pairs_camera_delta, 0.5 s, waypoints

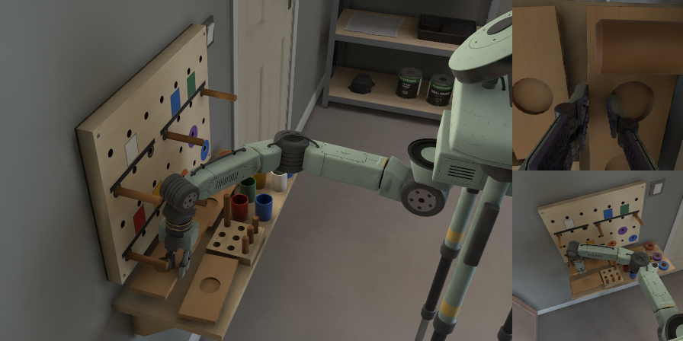R -199 241 1385, -11 78 62, -95 -27 18, 20. Base. Camera 1100, 2 -80 -60

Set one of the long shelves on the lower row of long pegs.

position x=+99 y=-31 z=-65 rotation rx=+0.3 ry=-0.1 rz=+0.1 grip=-20
